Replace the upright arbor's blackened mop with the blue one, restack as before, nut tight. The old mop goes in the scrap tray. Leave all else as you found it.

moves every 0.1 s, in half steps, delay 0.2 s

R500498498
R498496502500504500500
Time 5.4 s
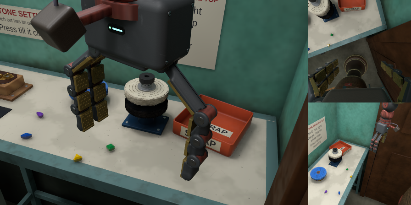C533 R497558311500600499581500441132e437419261

R498496511502510500500
R498494529502522500500
R499494545502536500500
R501490569500544500500
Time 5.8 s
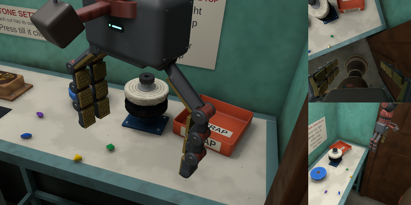C533 R497558313500600500578500437132e437419261

R502488587500548500500
R501486607502548502500
R501486619502548502460
R500484628502546500460
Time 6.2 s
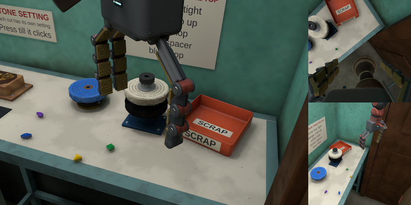C533 R498556328500600499555499416132e439422268

R500484630502546500460
R500488628502546500500
R501492623502546502460
R500498617504548501460
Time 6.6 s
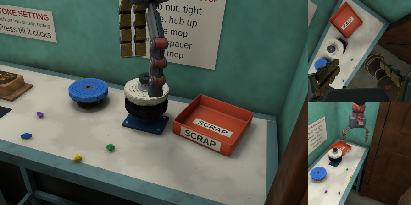C533 R498554354500600499524499403125e443428282

R503506607504548499467
R502516587502548500500
R502526564502546500500
R502528536504538499500
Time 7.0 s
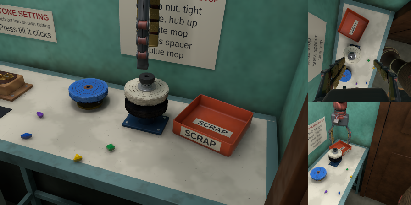C533 R499555378500600499490499400090e447437297

R500522514504528499500
R500510500502516500500
hold
hold
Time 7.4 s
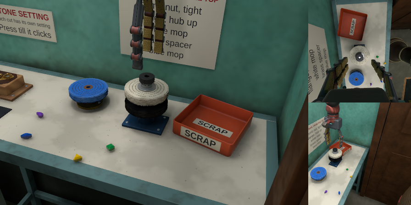C533 R499560386500600499466499406080e449444304

hold
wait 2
R501494494
hold
hold
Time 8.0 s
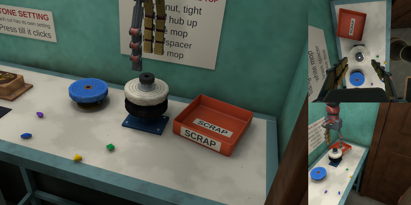C533 R499561386500600499465500406080e449444304

hold
hold
R501502496502500500470
R503508495
R505522493
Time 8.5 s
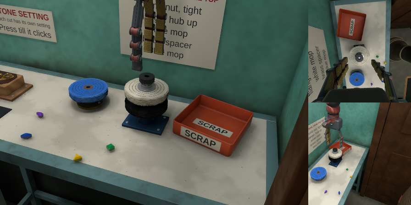C533 R499561385500600499465500406080e449444304

R505532495
R503540495
R501536496
R501526496
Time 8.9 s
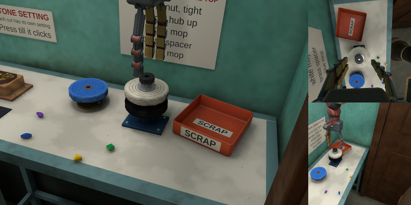C533 R499565385500600500465500406078e450446305

R501514496500502500460
R499506496
hold
hold
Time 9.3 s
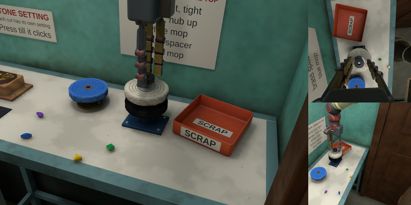C533 R500572385500600500465500406046e452448307

hold
R499498494500456500500
R499498494500414500500
R499498494500392500500
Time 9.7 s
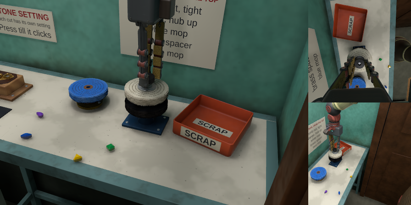C533 R500572385500600500464500407032e452449307

R499498494500392500500
R499498492500392500500
R499498492500390500500
R498498490500390498500
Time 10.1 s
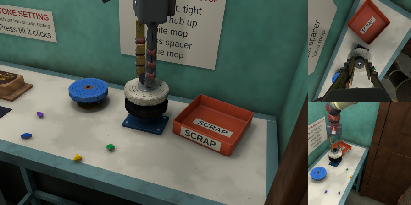C533 R500572385500600500528500404032e452449307

R498498490500390498500
R498498490500390498500
R498498490498390498500
R500498490498392498500
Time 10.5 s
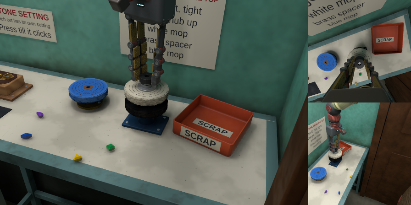C533 R500572386500600501586501450032e451448306

R500498490497392496500
R500498490497392496500
R502498489499390496500
R502498489499390496500
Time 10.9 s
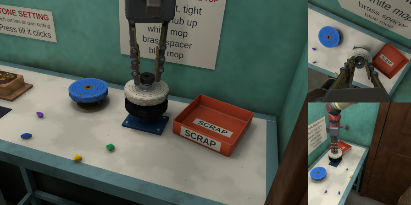C533 R499572386499600501597501522032e452449306

R502498489499390496500
R502498489499390496500
R504498489499392496500
R505498491501392496500
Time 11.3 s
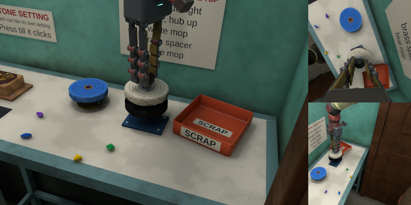C533 R499572385499600501555500583032e452449307

R505498491501390496500
R505498491501390496500
R505498493502394498512
R505498493500414498500
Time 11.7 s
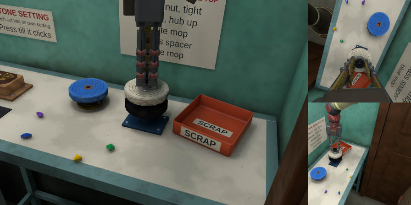C533 R499572385499600500483500599032e452449307

R505498493500440498500
R503498493500468498500
hold
hold
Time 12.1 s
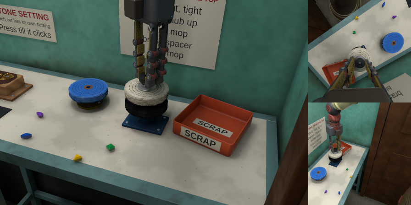C533 R500572385500600500430500572038e452449307

hold
hold
R502496498
hold
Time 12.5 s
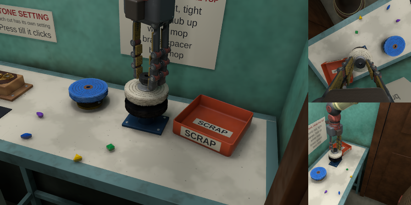C533 R500572384500600500427500568044e451449307

hold
hold
R499496496500544502500
R500496498500590502500
R502496498500616502500
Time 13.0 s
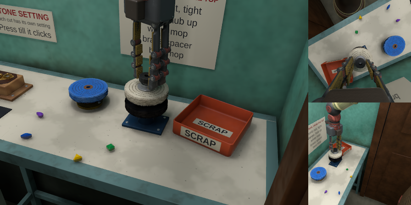C533 R500572385500600500428500569044e451449307

R502496498500616500500
R499498496500616500500
R499498496500616502500
R500496498500618502500
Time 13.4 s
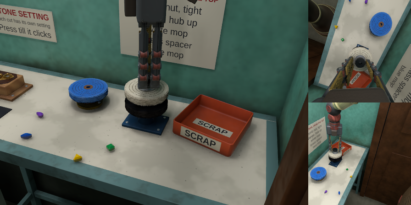C533 R500572385500600500498500600044e452449307

R502496498500618502500
R500496498500616502500
R499498496500616502500
R499496496498616502500
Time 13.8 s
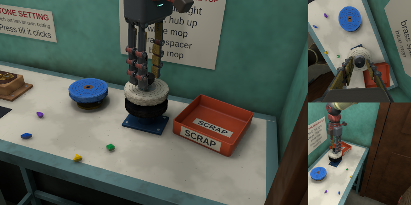C533 R500572385500600501572500569044e452449307

R499498496498616502500
R502496498500616500500
R502498498500616500500
R500496498500618502500
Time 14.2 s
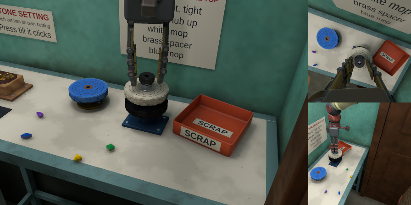C533 R500572385500600500600500495044e452449307

R500496498500618502500
R500496498500616502500
R499498496500616502500
R499498496500616502500
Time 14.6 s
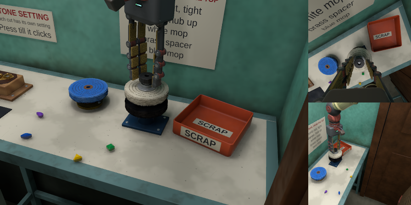C533 R500572385500600500564500423044e452449307

R501496496500616502500
R502496498500616502500
R500496498500618502500
R500496498500618502500
